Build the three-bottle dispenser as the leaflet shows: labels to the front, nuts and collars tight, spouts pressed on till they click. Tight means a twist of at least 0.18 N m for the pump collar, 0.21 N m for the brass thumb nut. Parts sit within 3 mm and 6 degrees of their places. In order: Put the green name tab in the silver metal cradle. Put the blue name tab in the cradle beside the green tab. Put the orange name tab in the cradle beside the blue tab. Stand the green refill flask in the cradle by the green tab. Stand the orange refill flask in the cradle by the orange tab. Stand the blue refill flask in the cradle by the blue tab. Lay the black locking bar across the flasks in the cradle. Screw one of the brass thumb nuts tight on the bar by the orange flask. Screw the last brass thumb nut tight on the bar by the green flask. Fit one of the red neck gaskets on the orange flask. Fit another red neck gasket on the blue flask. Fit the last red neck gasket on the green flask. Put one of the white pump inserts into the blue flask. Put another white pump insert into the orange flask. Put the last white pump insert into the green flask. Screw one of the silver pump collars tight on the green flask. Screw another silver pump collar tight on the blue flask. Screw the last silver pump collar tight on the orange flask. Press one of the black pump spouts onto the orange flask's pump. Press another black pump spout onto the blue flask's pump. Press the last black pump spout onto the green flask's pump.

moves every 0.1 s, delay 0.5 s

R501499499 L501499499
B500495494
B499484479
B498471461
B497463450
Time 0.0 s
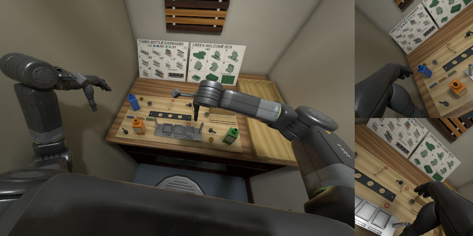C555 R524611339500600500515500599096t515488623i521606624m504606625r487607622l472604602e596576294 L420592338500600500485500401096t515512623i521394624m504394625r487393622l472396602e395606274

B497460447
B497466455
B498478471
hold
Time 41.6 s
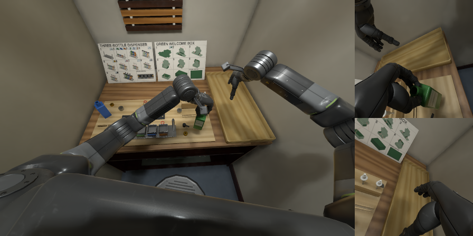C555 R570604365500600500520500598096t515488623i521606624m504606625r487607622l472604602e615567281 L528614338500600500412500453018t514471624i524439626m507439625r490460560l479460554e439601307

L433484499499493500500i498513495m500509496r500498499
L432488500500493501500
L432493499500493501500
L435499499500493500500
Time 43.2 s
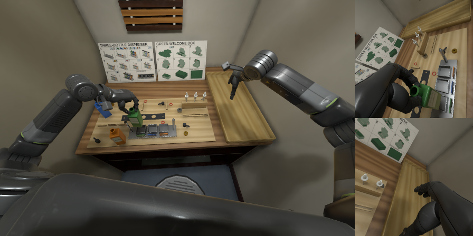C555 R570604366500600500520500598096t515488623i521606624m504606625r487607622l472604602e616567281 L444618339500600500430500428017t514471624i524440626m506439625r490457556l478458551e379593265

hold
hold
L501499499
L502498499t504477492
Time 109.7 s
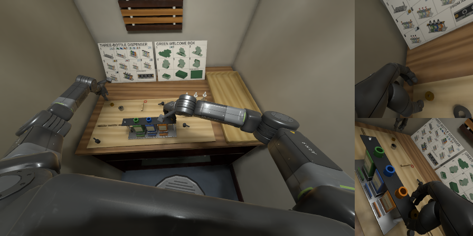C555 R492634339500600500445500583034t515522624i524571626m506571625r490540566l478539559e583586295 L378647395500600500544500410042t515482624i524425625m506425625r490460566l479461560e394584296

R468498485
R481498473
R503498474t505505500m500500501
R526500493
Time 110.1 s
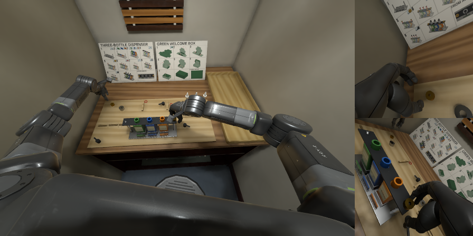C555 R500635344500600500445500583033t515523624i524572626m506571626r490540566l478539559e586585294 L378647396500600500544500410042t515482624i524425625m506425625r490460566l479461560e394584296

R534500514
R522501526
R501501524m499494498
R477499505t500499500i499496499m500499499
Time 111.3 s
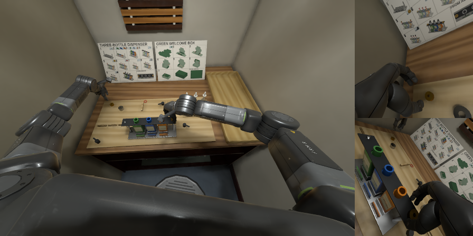C555 R492635338500600500445500583035t515521625i524572626m506570625r490540566l478539559e583586295 L378647395500600500544500410042t515482624i524425625m506425625r490460566l479461560e394584295

R467498485
R481499472
R502498473t506505499
R527499494t502502499
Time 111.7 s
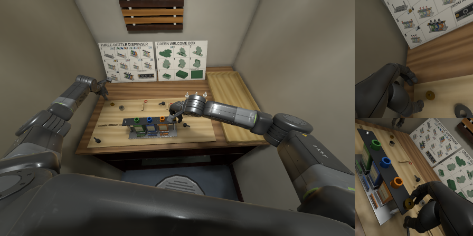C555 R500635344500600500445500583034t515523625i524572626m506571625r490540566l478539559e587584295 L378647396500600500544500410042t515482624i524425625m506425625r490460566l479461560e394584296

R535499514
R522501526t499500500
R501501524m499494498
R477499505i499496499m500499500e475504508
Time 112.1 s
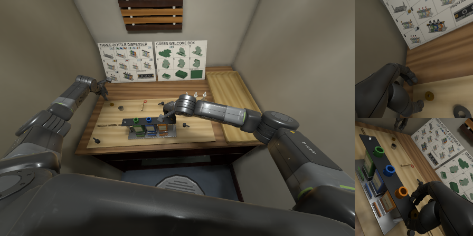C555 R492635338500600500445500583034t514522625i524570626m507570625r490540566l478539559e583586295 L378647395501600500544500410042t515482624i524425625m506425625r490460566l479461560e394584296

R468498485
R481498472i499500500
R502498474t505504500
R526500493t502502500i500501500
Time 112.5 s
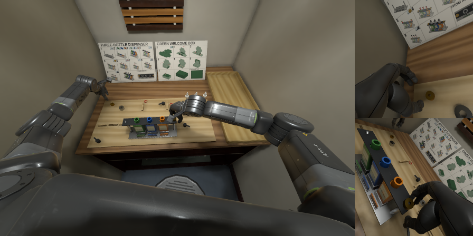C555 R500635344500600500445500583034t515523624i524572626m507571625r490540566l478539559e587583295 L378647396500600500544500410042t515482624i524425625m506425625r490460566l479461560e394584296

R534500513
R523500526m498495499
R503500526m498492498
R477499505m500498499
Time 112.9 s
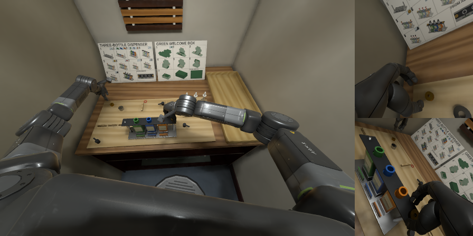C555 R492635339500600500445500583034t514522624i523570625m507571625r490540566l478539559e583586295 L378647395501600500544500410042t515482624i524425625m506425625r490460566l479461560e394584296

R468499485
R481499473m500501500
R501497473t508505500
R525499492e521501491
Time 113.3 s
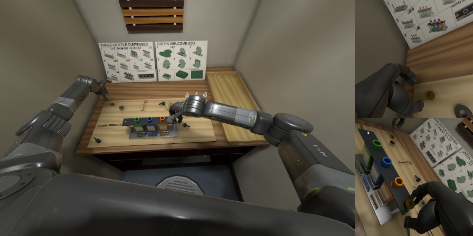C555 R500635344500600500445500583034t515523624i524572625m506571626r490540566l478539559e587584295 L378647396500600500544500410042t515482624i524425625m506425625r490460566l479461560e394584296

R534499513e523497492
R522500525
R501500524m500494499
R477499505i499497500m500499500
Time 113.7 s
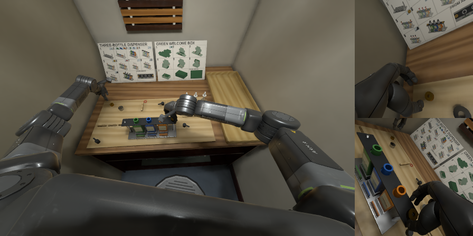C555 R491635338500600500445500583035t514521624i524572625m506570625r490540566l478539559e583585295 L378647395500600500544500410042t515482624i524425625m506425625r490460566l479461560e394584295

R468499485t499500500i500499500
R481499473t501501500
R502498474t505506500
R526499493
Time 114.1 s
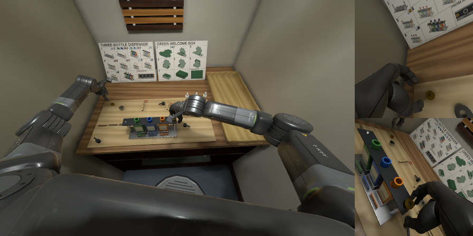C555 R500635344500600500445500583034t516523624i524572625m506571625r490540566l478539559e587584295 L378647396500600500544500410042t515482624i524425625m506425625r490460566l479461560e394584296

R534499513t500501500
R522500525
R504500527m500493499
R493499516m500498500
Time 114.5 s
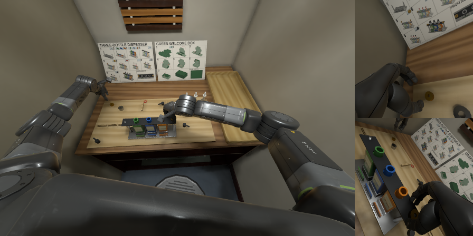C555 R492635339500600500445500583034t514522624i524570625m506571625r490540566l478539559e583586295 L378647395500600500544500410042t515482624i524425625m506425625r490460566l479461560e394584296

Rm501500500
Rm500501500
R501498499
hold
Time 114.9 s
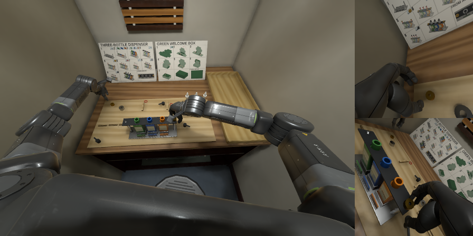C555 R500635344500600500445500583033t515523624i524572625m506571625r490540566l478539559e587583295 L378647396500600500544500410042t515482624i524425625m506425625r490460566l479461560e394584296

R492499494
R477499484
R476499475e484509501
R490498469e498510495
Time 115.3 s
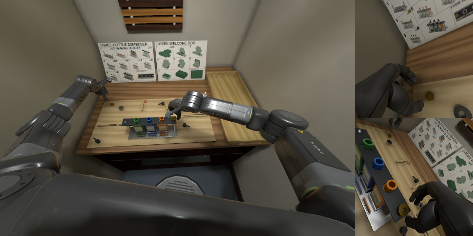C555 R498635346500600500445500583032t515523624i524571625m507571625r490540566l478539559e586583296 L378647396500600500544500410042t515482624i524425625m506425625r490460566l479461560e394584296

R514498482t506504500
R532500504t502501500
R529500520
R513501527t499500500m499492498
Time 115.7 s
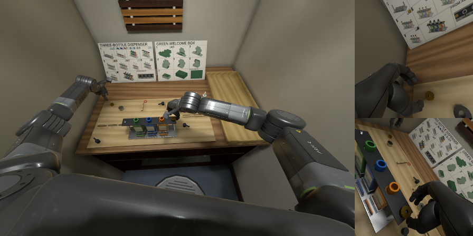C555 R493635343500600500445500584037t508518624i524571625m506571625r490540566l478539559e581585296 L378647395500600500544500410042t515482624i524425625m506425625r490460566l479461560e394584296

R489499516
R469498495m500499500
R472499478m500501500
R490498472t504504500
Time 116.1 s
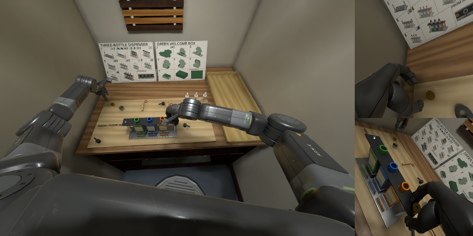C555 R498635340499600501444499583037t516523624i525574626m507575626r490540566l478539559e589585294 L378647396500600500544500410042t515482624i524425625m506425625r490460566l479461560e395584296

R515499484
R533499505t501501500
R529500520
R513500525m499493499
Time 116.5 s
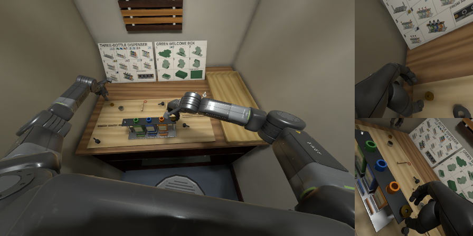C555 R493635343500600500445500583038t510517625i524571625m506570625r490540566l478539559e581585296 L378647395500600500544500410042t515482624i524425625m506425625r490460566l479461560e394584296

R488499512m500498500
R469498492
R473499478e481510503
R491498474
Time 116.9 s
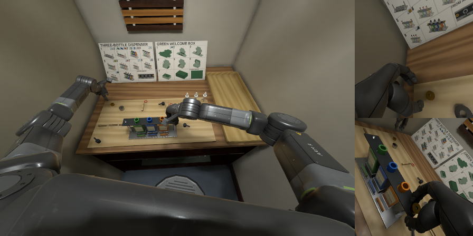C555 R499635340500600500445499583036t515523625i525574626m507574626r490540566l478539559e589584294 L378647396500600500544500410042t515482624i524425625m506425625r490460566l479461560e395584296

R515499486
R533499506
R526500515500495500500
R505501510500486500500
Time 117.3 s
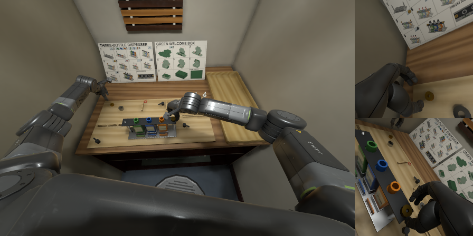C555 R493635342500600500445500583037t512518625i524571625m506571625r490540566l478539559e581585296 L378647395500600500544500410042t515482624i524425625m506425625r490460566l479461560e394584296

R489500501500479500500
R490499498500476500500i499496500
R496499499500481500500i499498500
R501499499500490500500i500499500
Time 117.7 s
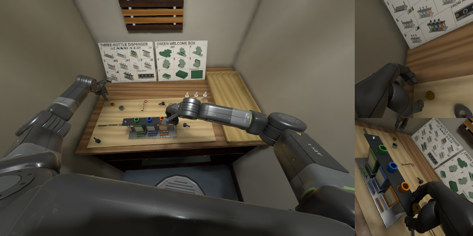C555 R499634340500600500444499583037t515522625i525575626m507574626r490540566l478539559e589584294 L378647396500600500544500410042t515482624i524425625m506425625r490460566l479461560e395584296

Ri500501500
R501499499
hold
R501499500500503500500
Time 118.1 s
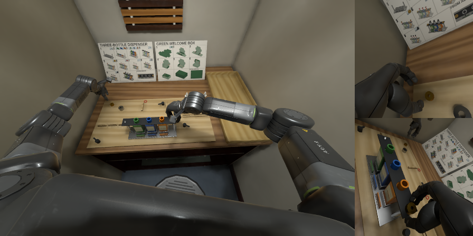C555 R496635341500600500423500564033t515523625i524570625m507571625r490540566l478539559e588579296 L378647396500600500544500410042t515482624i524425625m506425625r490460566l479461560e394584296

R506499502500519500500
R511499506500534500500e496515495
R508498512500528500500
R499498513
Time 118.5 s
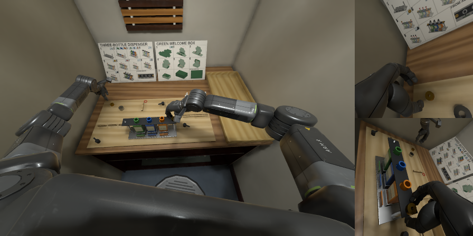C555 R496635341500600500420500560033t515523625i523570625m507571625r490540566l478539559e588579296 L378647396500600500544500410042t515482624i524425625m506425625r490460566l479461560e394584296

R483498500501502500500
R472499483
R483499470
R503498471t507507500
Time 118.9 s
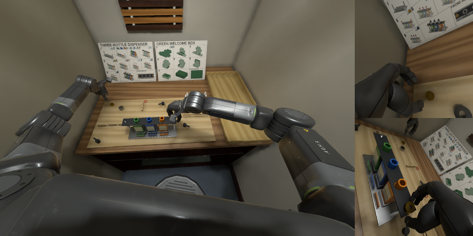C555 R498635343500600500441500581033t515523625i523571625m507571625r490540566l478539559e587583295 L378647396500600500544500410042t515482624i524425625m506425625r490460566l479461560e394584296

R527500490t502503500
R534499512
R522500527
R502500529m499490498
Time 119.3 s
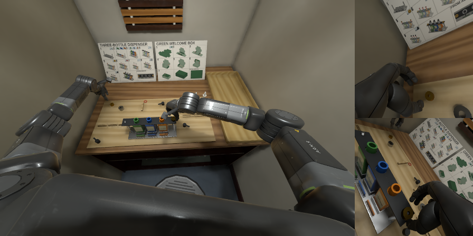C555 R491635342500600500445500584038t511517625i523571625m507571625r490540566l478539559e581584296 L378647395500600500544500410042t515482624i524425625m506425625r490460566l479461560e394584296

R477500508i499496499m499497499
R467498486m499500500
R482498471
R502497470t508506499m500501500e509508492
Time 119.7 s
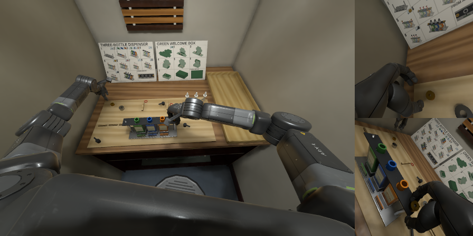C555 R499634340499600500444499583038t515523625i526575626m507576626r490540566l478539559e590583295 L378647396500600500544500410042t515482624i524425625m506425625r490460566l479461560e395584296

R525499490t505504499
R534500513t501501500
R522501527m500493499
R502500528m500492499
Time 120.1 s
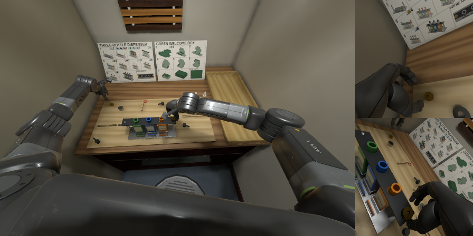C555 R492635342501600500445500584040t507517625i523574626m506570625r490540566l478539559e581583296 L378647395500600500544500410042t515482624i524425625m506425625r490460566l479461560e393584295

R477499507t499500500m500498500
R467498486
R481498472m500501500
R501498471t508505500
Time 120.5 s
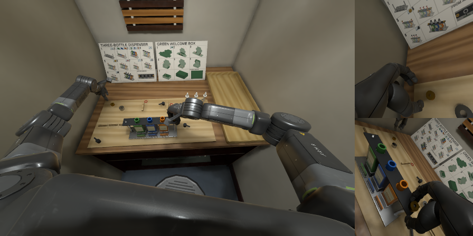C555 R500635341500600501444499583037t516523624i526576626m506574626r490540566l478539559e590583294 L378647396500600500544500410042t515482624i524425625m506425625r490460566l479461560e395584296

R526500492t504503500
R534500513t501501500
R521500525
R502500525i498497500m499493499
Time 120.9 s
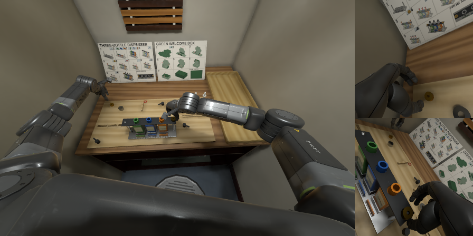C555 R491635342500600500445500583038t509517625i524571625m506570625r490540566l478539559e581584296 L378647395500600500544500410042t515482624i524425625m506425625r490460566l479461560e394584295

R477498505i499497500m500498500
R468498485m501500500e474508506
R481498473m500501500e490510499
R503498474t505506500
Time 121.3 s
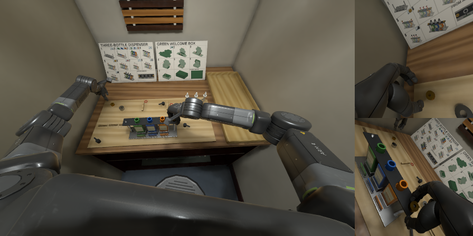C555 R500635341500600501444499583036t515523624i525575626m507573626r490540566l478539559e589582295 L378647396500600500544500410042t515482624i524425625m506425625r490460566l479461560e395584296

R526500494t501502500
R534500512500499500500
R517500515499491500500
R497501509500483499500m500493499
